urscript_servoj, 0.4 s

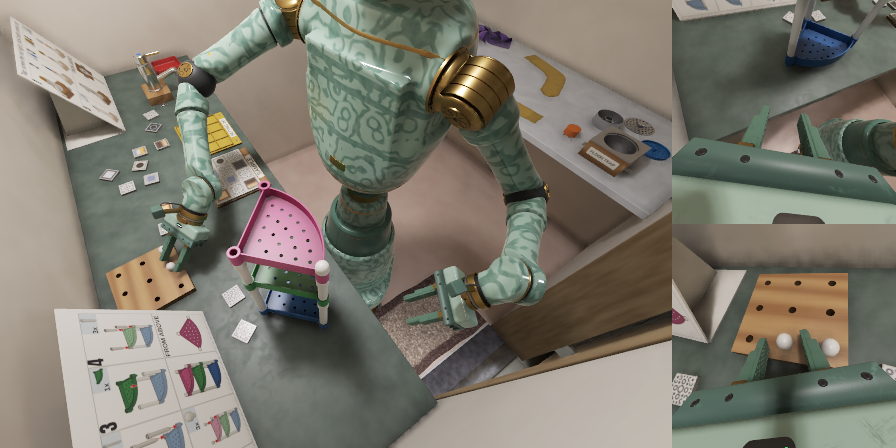R joints 70 27 -102 79 24 -48 -81, 623 -124 41, 76 15 -63, 19 -98 0, 44. L joints -28 31 40 122 -126 92 -84, 310 392 118, 53 -49 -69, -71 -70 -5, 40. Torso joints 405. Base. Camera 587 415 754, -41 -38 -83, -71 70 3
servoj([1.2138, 0.4694, -1.7803, 1.3709, 0.4255, -0.8421, -1.4210]) # right
rq_move(153) # right
servoj([-0.4923, 0.5384, 0.6915, 2.1314, -2.2045, 1.6137, -1.4734]) # left
rq_move(162) # left
set_torso([0.405])
set_base([0.000, 0.000, 0.0000])

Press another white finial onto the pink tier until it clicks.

servoj([1.2088, 0.4430, -1.7832, 1.3138, 0.4173, -0.8056, -1.4322]) # right
servoj([-0.4920, 0.5385, 0.6913, 2.1305, -2.2039, 1.6136, -1.4741]) # left
set_base([0.000, 0.000, -0.0001])
